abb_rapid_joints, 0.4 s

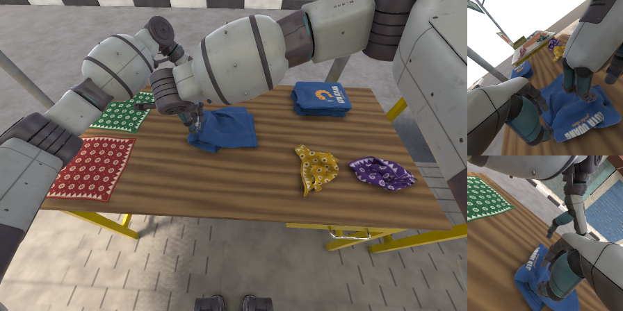R joints 121 11 -112 106 54 -81 105, 666 137 919, 0 -9 -100, 100 -5 0, 36, tips 21 30 153, 30 86 154, 6 86 154. L joints 86 31 -53 72 92 -83 -62, 814 126 919, 1 0 -100, 5 100 0, 36, tips 21 -30 153, 30 -86 154, 6 -86 155. Torso joints 461. Base. Head 0 56. Camera 195 -2 1407, 56 0 -83, 0 -100 0
T_ROB_R: MoveAbsJ [121.5,11.0,-111.9,106.0,53.5,-80.6,104.8], vmax, fine, tool0;
T_ROB_R: g_MoveTo 35.7;
T_ROB_R: Set_thumb [21.0,30.2,153.3];
T_ROB_R: Set_index [29.9,86.1,154.4];
T_ROB_R: Set_middle [5.6,86.4,154.4];
T_ROB_L: MoveAbsJ [86.1,31.1,-53.0,72.4,92.1,-82.7,-62.0], vmax, fine, tool0;
T_ROB_L: g_MoveTo 36.1;
T_ROB_L: Set_thumb [21.0,-29.8,153.3];
T_ROB_L: Set_index [29.9,-86.2,154.5];
T_ROB_L: Set_middle [5.9,-86.5,154.5];
Set_torso [460.6];
Set_base [0.0,0.0,0.0];
Set_head [-0.1,56.0];

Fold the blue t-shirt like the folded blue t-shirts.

T_ROB_R: MoveAbsJ [121.5,10.9,-111.9,105.8,53.7,-80.6,104.6], vmax, fine, tool0;
T_ROB_R: g_MoveTo 36.1;
T_ROB_R: Set_thumb [21.2,29.9,153.3];
T_ROB_R: Set_index [29.9,86.5,154.2];
T_ROB_R: Set_middle [5.6,86.7,154.4];
T_ROB_L: MoveAbsJ [86.2,31.0,-52.9,72.2,92.1,-82.8,-62.0], vmax, fine, tool0;
T_ROB_L: Set_thumb [21.1,-29.5,153.4];
T_ROB_L: Set_index [29.9,-86.3,154.4];
T_ROB_L: Set_middle [6.0,-85.8,154.4];
Set_base [0.3,0.1,0.0];
